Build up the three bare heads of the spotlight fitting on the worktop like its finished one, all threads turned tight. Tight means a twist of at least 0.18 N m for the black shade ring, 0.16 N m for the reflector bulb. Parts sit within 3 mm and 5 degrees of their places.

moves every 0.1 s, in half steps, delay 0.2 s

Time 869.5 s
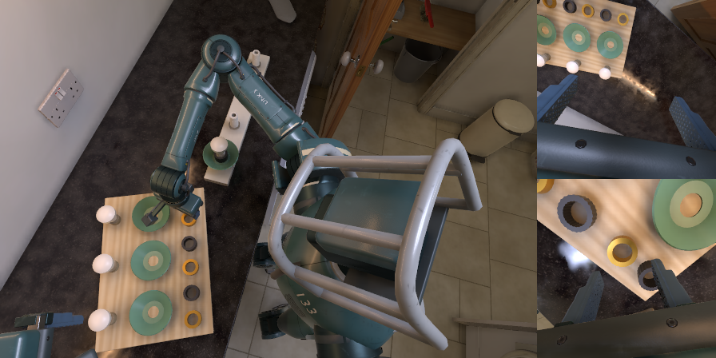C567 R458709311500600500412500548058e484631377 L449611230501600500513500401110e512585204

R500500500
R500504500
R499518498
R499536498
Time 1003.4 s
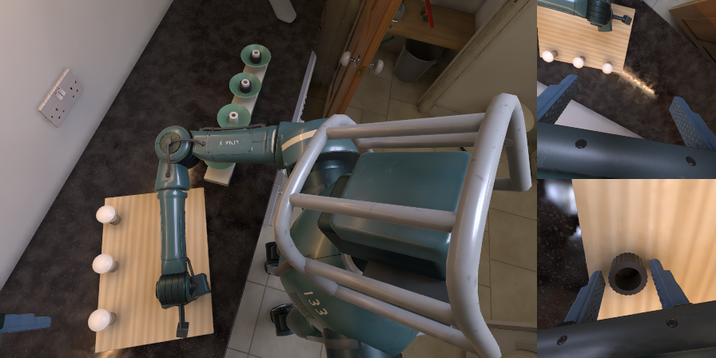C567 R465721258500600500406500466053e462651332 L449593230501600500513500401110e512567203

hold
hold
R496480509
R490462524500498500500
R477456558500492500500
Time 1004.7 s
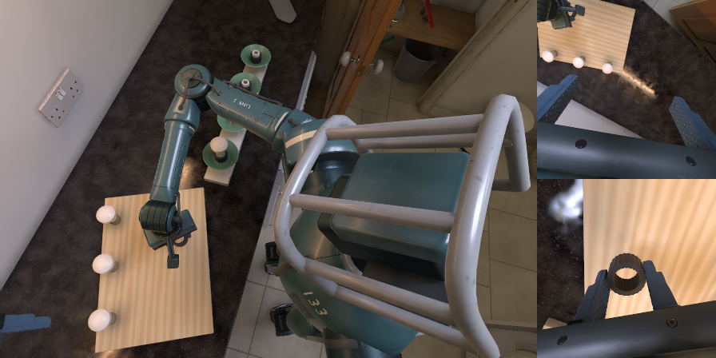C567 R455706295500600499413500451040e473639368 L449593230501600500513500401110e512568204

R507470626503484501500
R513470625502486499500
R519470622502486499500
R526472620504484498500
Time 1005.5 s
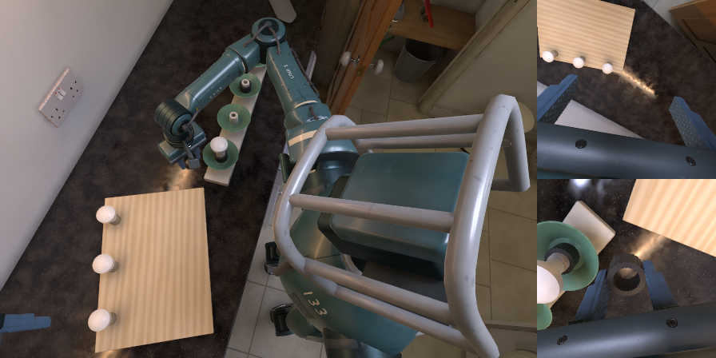C567 R461694347500600500427500432040e515635399 L449593230501600500513500401110e512568204

R552472604504486498500
R555476597504484498500e594512497
R556486590502484499500e588518491
R547518570502488499500
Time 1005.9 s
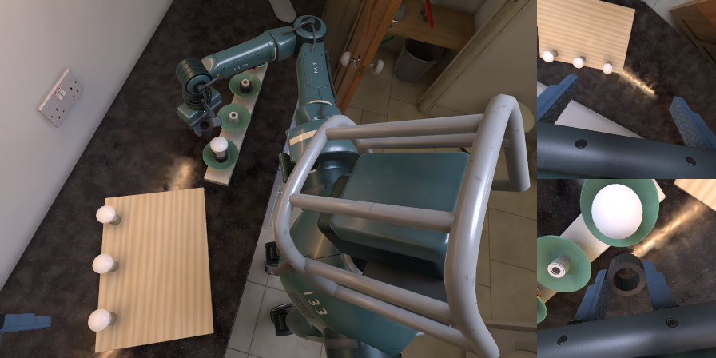C567 R471688370500600500434500424040e539635402 L449593230501600500513500401110e512568204

R537546551502492499500
R521554525
R506546511500498500500
R501526502
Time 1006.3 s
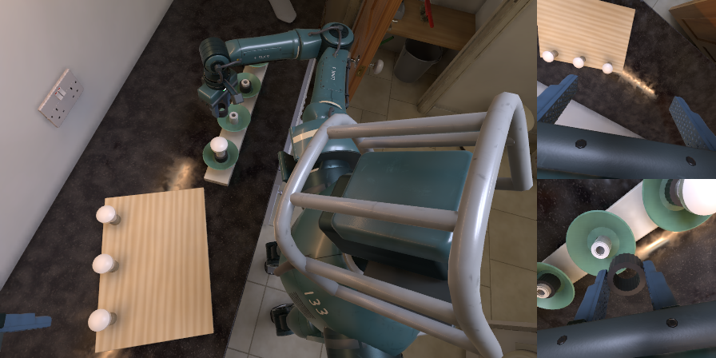C567 R481691385500600500442500419040e554637401 L449593230501600500513500401110e512567203

hold
R499500498
hold
R503500501
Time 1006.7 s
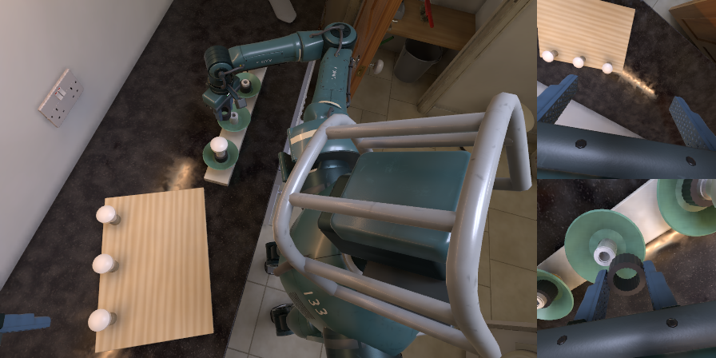C567 R481697386500600500442500418040e555637400 L449593230501600500513500401110e512567203

R517502507
R532504512
R535506515e534508488
R529510512502500499500
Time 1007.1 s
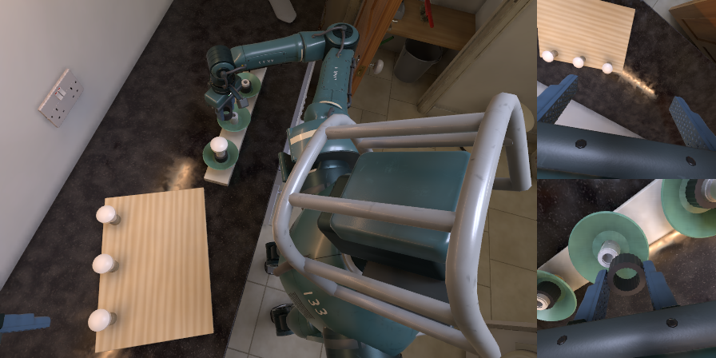C567 R483697387500600500442500418040e557637400 L449593230501600500513500401110e512567203

R515512506
R505510502
R500512500
R500514500
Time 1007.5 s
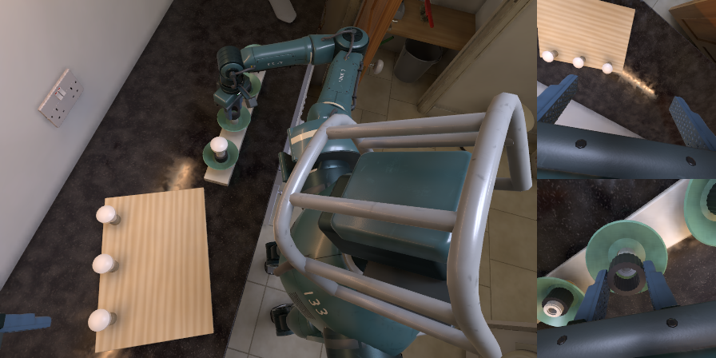C567 R488700389500600500442500418040e563638398 L449593230501600500513500401110e512567203

R500510500
hold
hold
hold
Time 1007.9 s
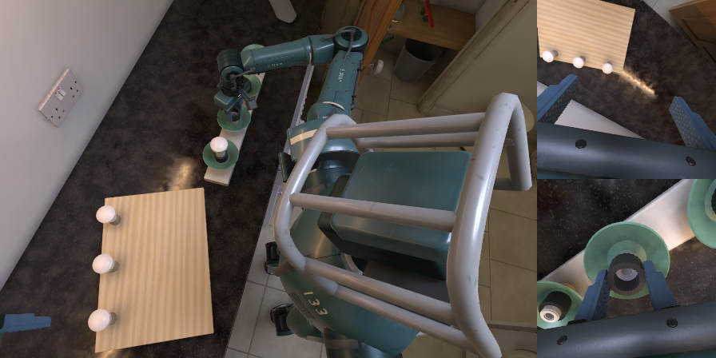C567 R489702389500600500442500418040e563637398 L449593230501600500513500401110e512567203

R500514500
R498530501
R500532500
R500526500
R500514500
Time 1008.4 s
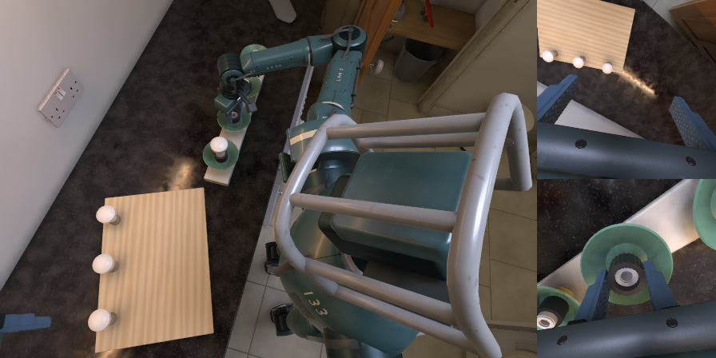C567 R488706389500600500442500418040e562637398 L449593230501600500513500401110e512567203

hold
hold
hold
R499502498500544500500e500510500
R499502498498590501500
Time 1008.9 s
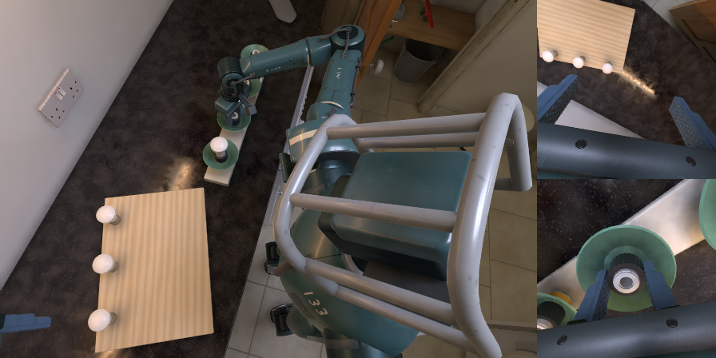C567 R488708389500600500442500418040e561637399 L449593230501600500513500401110e512567203

R499502498499610503500
R499502498499612503500e502510499
R499502498500612504500
R499502498500612504500
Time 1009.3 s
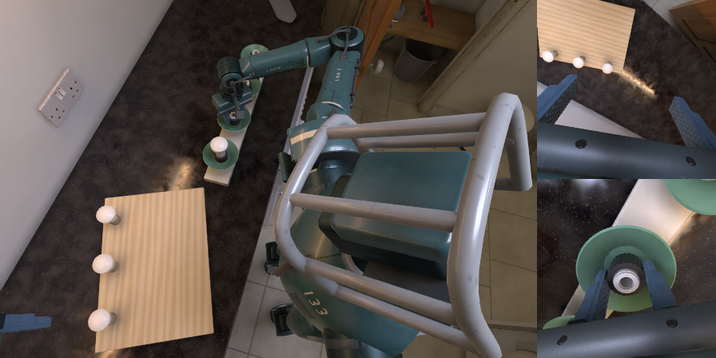C567 R488708389501600500410501457040e561638399 L449593230501600500513500401110e512567203

R500502500500612504500e504506498
R500502500500612504500e505512497
R500502500500614504500
R500502500500612504500e505512497
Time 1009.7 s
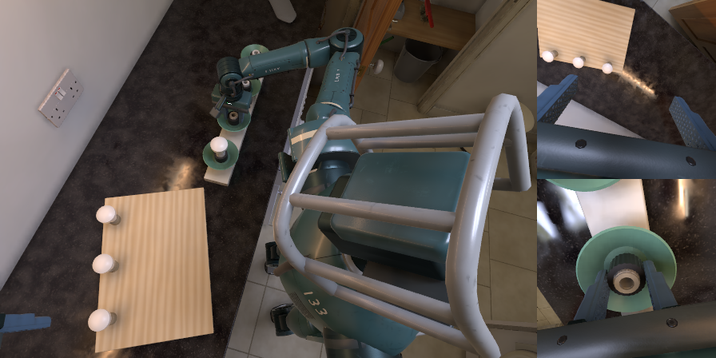C567 R488708389501600500407501536040e561639399 L449593230501600500513500401110e512567204

R500502500503610505500
R500502500503612505500e507514496
R500502500502612504500
R502500499502612504500e505512497
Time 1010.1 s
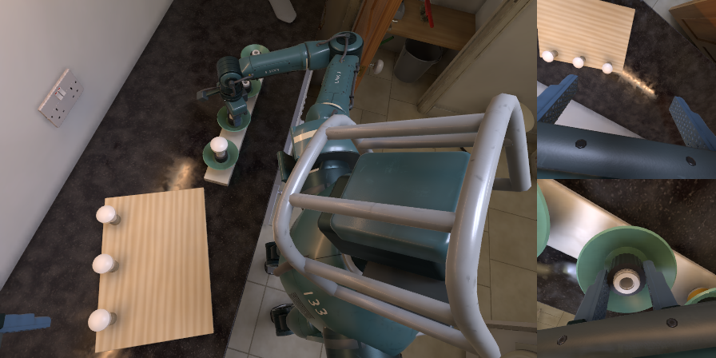C567 R488708389501600500462501592040e561641398 L449593230501600500513500401110e512567204

R502500499502612504500
R502500499502610504500e505510497
R502500499501612502500
R502500499501612502500e501514497
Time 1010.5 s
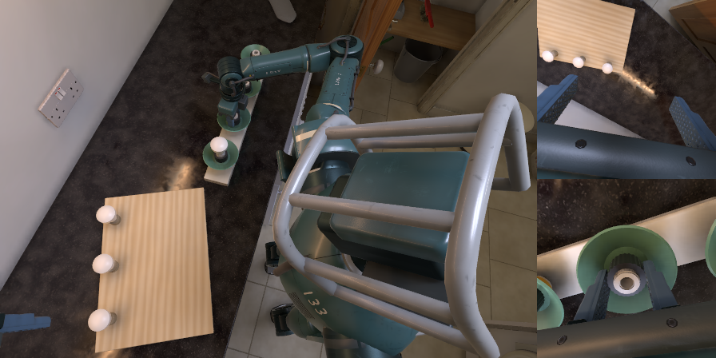C567 R488708389500600500541500591040e562643398 L449593230501600500513500401110e512568204

R502500499501612502500
R502500499500610504500e504516495
R502500499500610504500
R502500499499608503500e503514496
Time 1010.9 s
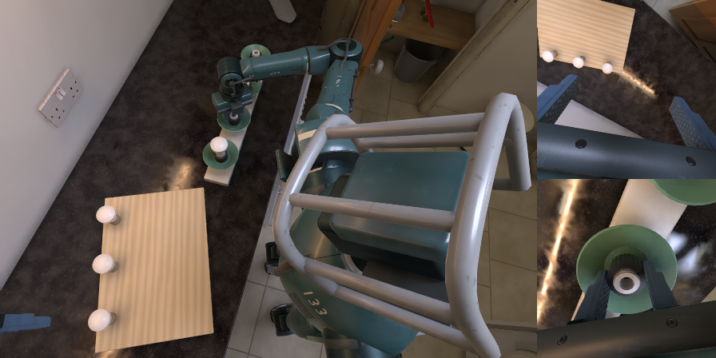C567 R488708389501600500595499532040e562645397 L449593230501600500513500401110e512567203

R502500499499592503500
R502500499501572502500
R502500499501542502500e505510497
R502500499501516502510
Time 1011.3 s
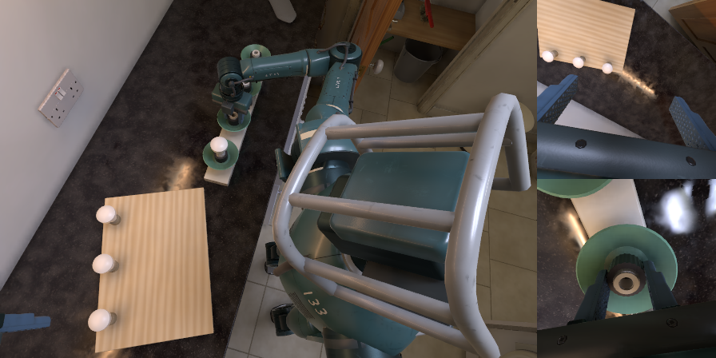C567 R488709389501600500591499459040e563648397 L449593230501600500513500401110e512567204

hold
hold
hold
R498500501500492500500
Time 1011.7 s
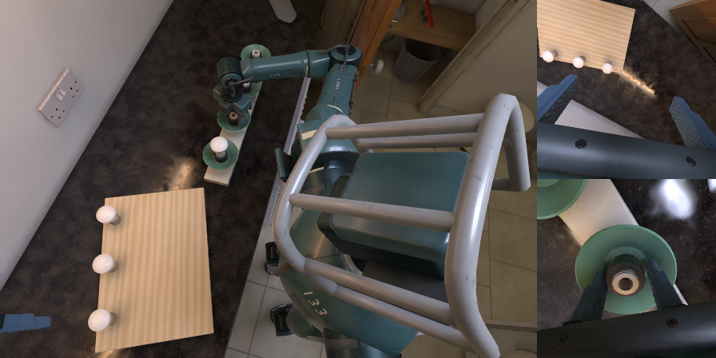C567 R488709389501600500582499442050e563649397 L449593230501600500513500401110e512568204

R498500501500454500500
R500500500499414498500e501490502
R500500500499394498500
R500500500499390498500e501490502
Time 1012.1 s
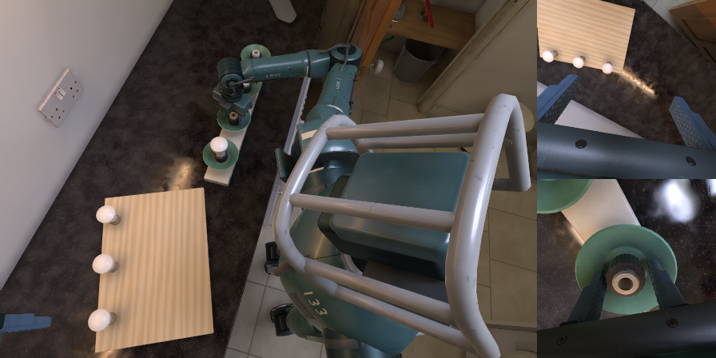C567 R488709389501600500585499447050e563648397 L449593230501600500513500401110e512568204

R500500500501388497500
R500498500501388497500e501492502
R500498500501390497500
R500500500499390498500e498492501
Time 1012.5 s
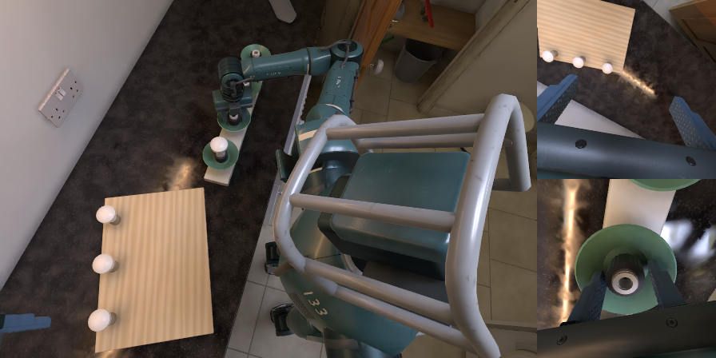C567 R488709389500600500598500521050e563645397 L449593230501600500513500401110e512568204

R497500499499388498500
R498500501501388497500e501492502
R500500500501390497500
R502500499500390496500e498496501
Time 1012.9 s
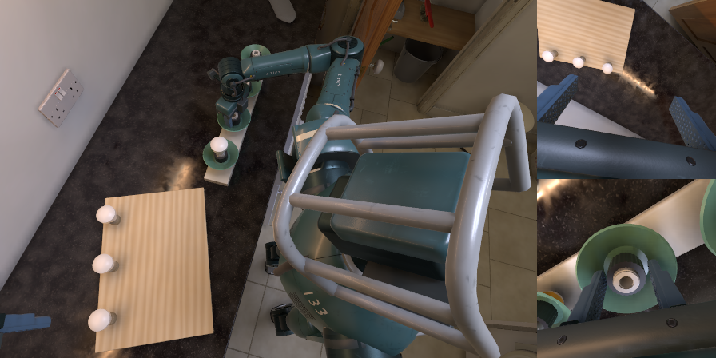C567 R488708389500600500543500590050e562643398 L449593230501600500513500401110e512568204

R500500500500390496500
R498500501499388498500e498492501
R500500500499390498500
R500500500499390498500e500496500
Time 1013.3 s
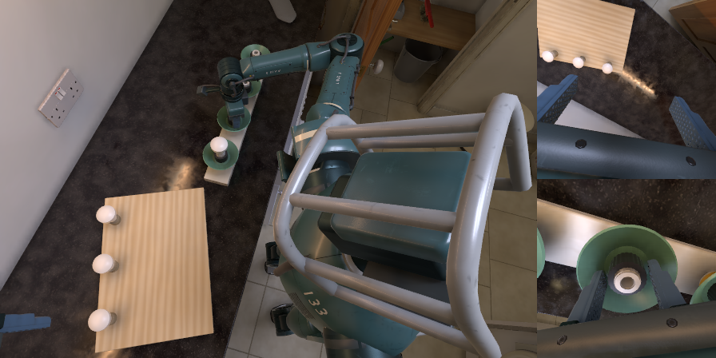C567 R488708389501600500474500597050e562641398 L449593230501600500513500401110e512567203

R500500500501388497500
R500500500501388497500e498494501
R499500498501390497500
R499498498499390498500e500496500
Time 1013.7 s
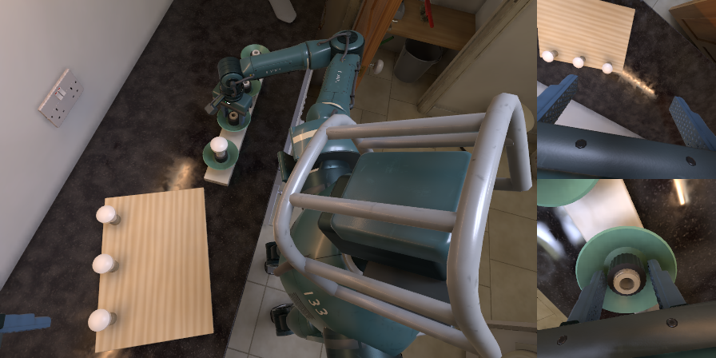C567 R488708389500600500407500538050e562640398 L449593230501600500513500401110e512567203

R500500500500390496500
R501500502500392496500e496492502
R500500500501406497500
R500498500499428498486e500498500
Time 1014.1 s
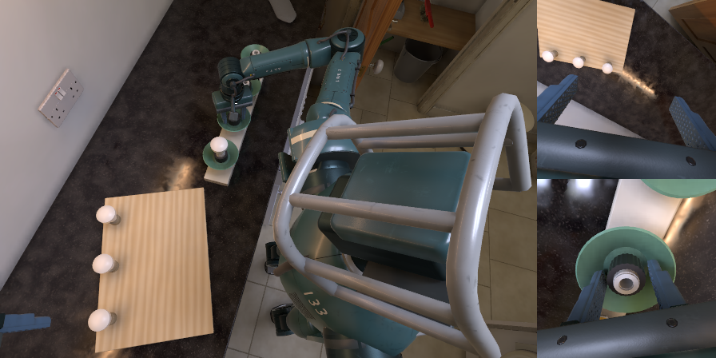C567 R488708389500600500409500459050e561638399 L449593230501600500513500401110e512567204

R500500500499460498500
R500500500500486500500
L500500500
hold
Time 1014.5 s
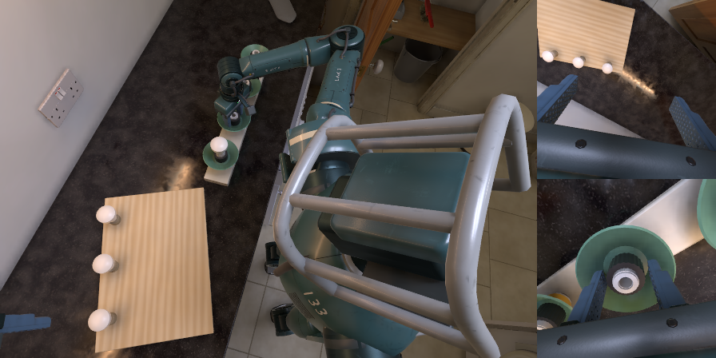C567 R488708389500600500441500420050e561637399 L449593230501600500513500401110e512568204

hold
R499500498500508500500
R499500498500546500500
R500500500499586503500e499508498
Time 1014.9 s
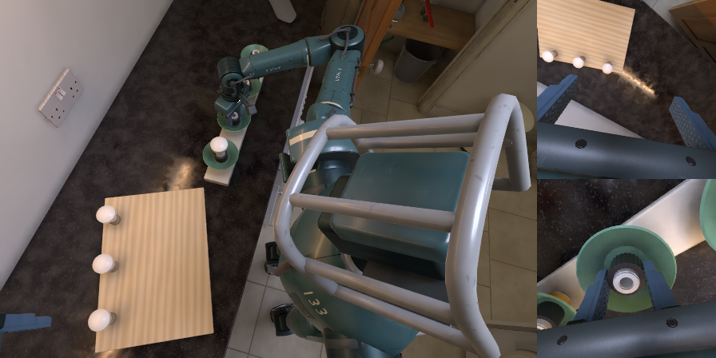C567 R488708389500600500443500418040e561637399 L449593230501600500513500401110e512568204

R500502500500606504500
R500502500500610504500e504508498
R500502500499612503500e504514498
R500500500499612503500
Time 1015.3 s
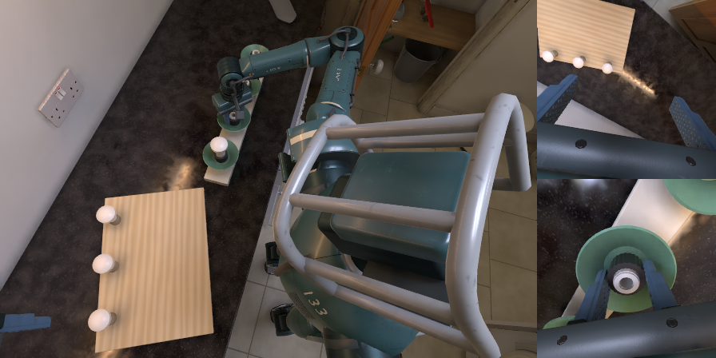C567 R488708389501600500414501449040e561638399 L449593230501600500513500401110e512567203

R500500500500610504500
R500500500500610504500e505512497
R500500500501612506500
R500500500503612505500
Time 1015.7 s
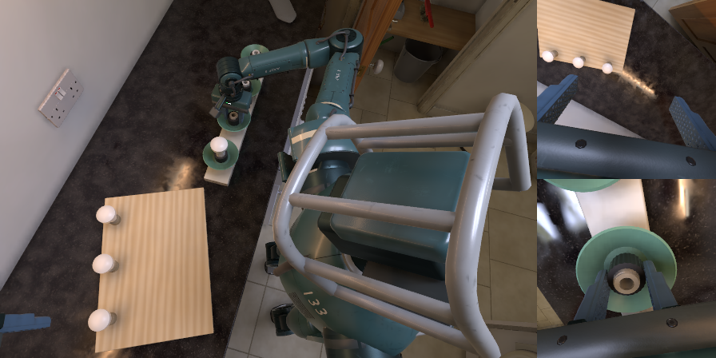C567 R488708389501600500404501527040e561639399 L449593230501600500513500401110e512567203

R500500500502610504500e504508498
R502500499502610504500
R502500499503610505500e507510496
R502500499502612504500e507514496
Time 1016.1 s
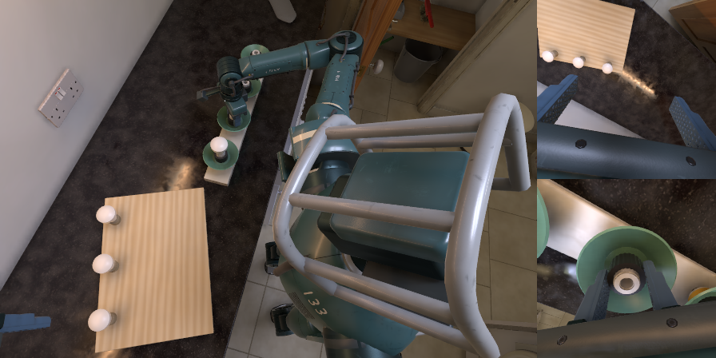C567 R488708389501600499463501593040e561641398 L449593230501600500513500401110e512567204

R502500499502612504500
R502500499502610504500e505510497
R502500499501610502500
R502500499501612502500e504512498
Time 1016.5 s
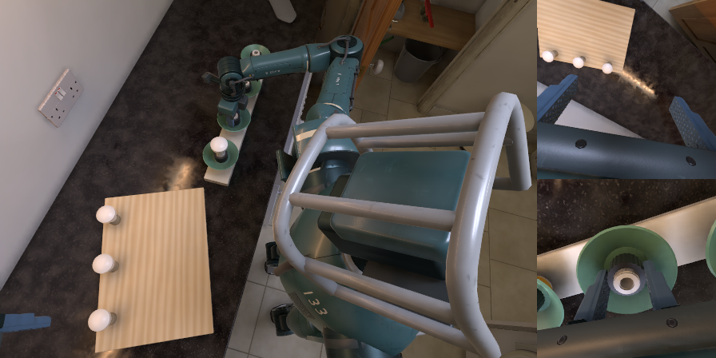C567 R488709389500600499542501591040e562643398 L449593230501600500513500401110e513567203

R502500499501612502500
R502500499501612502500e501514497
R502500499499610503500
R502500499500608504500e504514495
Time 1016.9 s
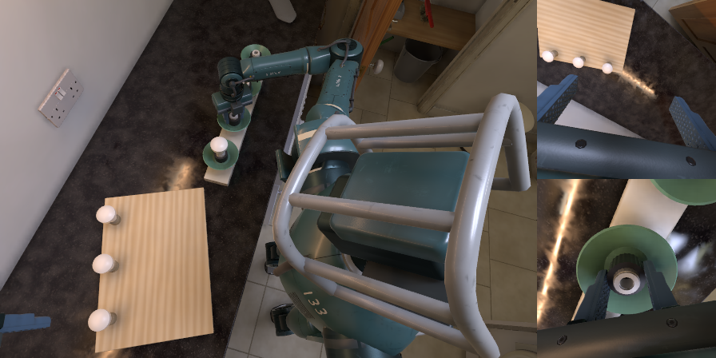C567 R488709389500600500595500532040e562645397 L449593230501600500513500401110e512567204

R502500499500592504500
R502500499502574504500e507512496
R502500499501542502500
hold
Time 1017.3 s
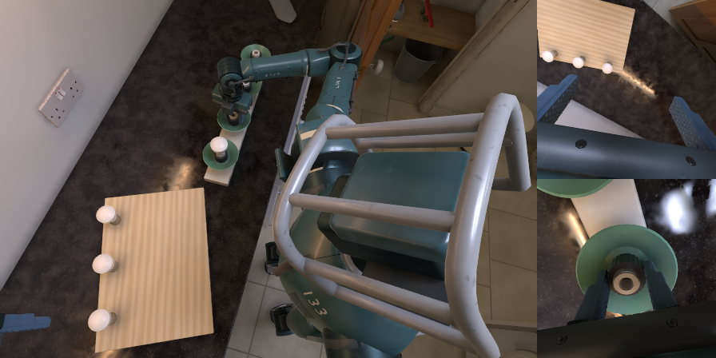C567 R488709389501600500594499465040e563648397 L449593230501600500513500401110e512567203

hold
R502500499501500502510
hold
hold
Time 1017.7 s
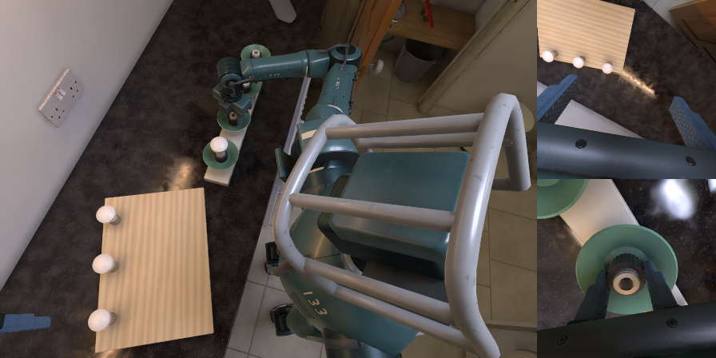C567 R488709389501600500582499442040e563649397 L449593230501600500513500401110e512567203

hold
R498500501500492500500
R498500501499452498500
R500500500499410498500e501490502
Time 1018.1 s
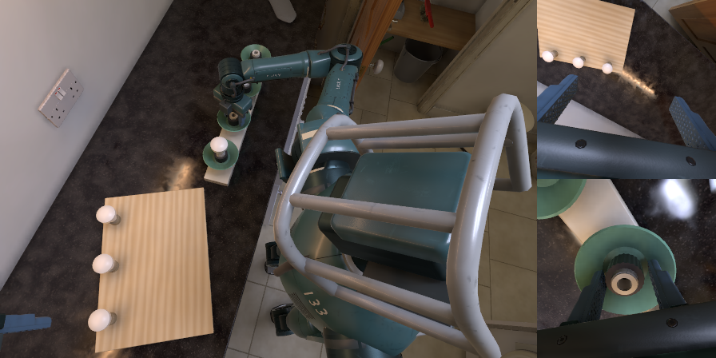C567 R488709389500600500582500442050e563649397 L449593230501600500513500401110e512567204

R500500500499388498500e498492501
R500500500499382498500
R500500500501384497500e499486503
R500500500501384497500e501492502
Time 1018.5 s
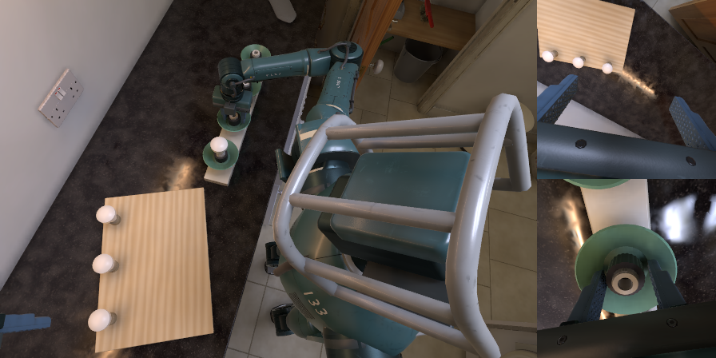C567 R488709389500600500600500493050e563647397 L449593230501600500513500401110e512567204

R499500498501382497500
R500500500501384497500e496488502
R498500501501386497500e498494501
R498500501498384496500
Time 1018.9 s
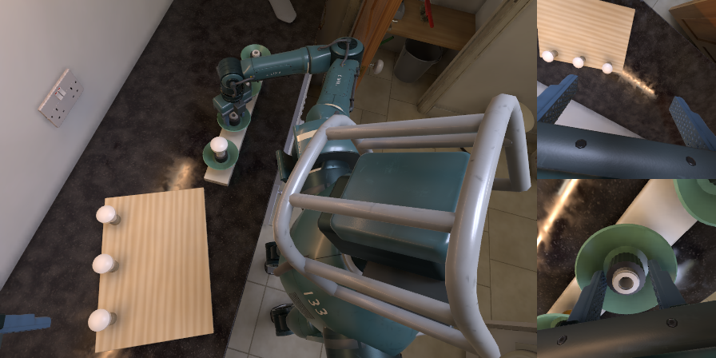C567 R488709389500600500570500571050e562644398 L449593230501600500513500401110e512568204

R500500500498382496500e501492502
R502500499501384497500
R500498500501384497500e498494501
R500500500501386497500
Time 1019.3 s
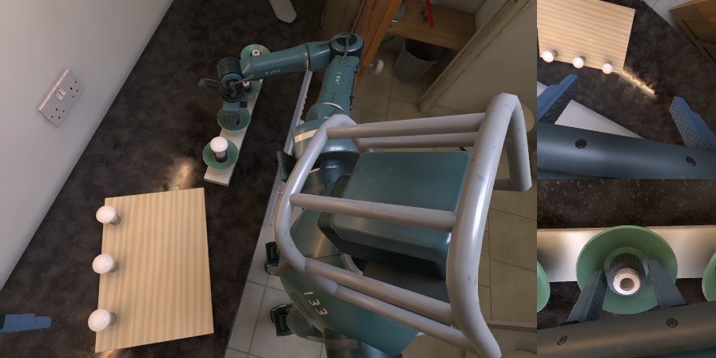C567 R488709389500600500493500600050e562642398 L449593230501600500513500401110e512567203

R500500500499384498500e500492500
R500500500498386496500
R500500500501404497500e498494501
R499500498501424497487
